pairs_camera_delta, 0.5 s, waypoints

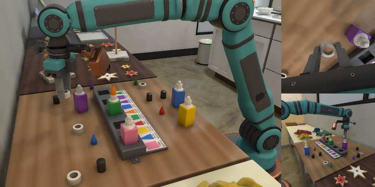R -245 -4 771, -2 89 45, 21 -43 88, 32. Base. Camera 454, 2 -90 -44

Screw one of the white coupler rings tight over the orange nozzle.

position x=+130 y=-48 z=-11 rotation rx=+0.2 ry=-13.7 rz=-7.2 grip=-10
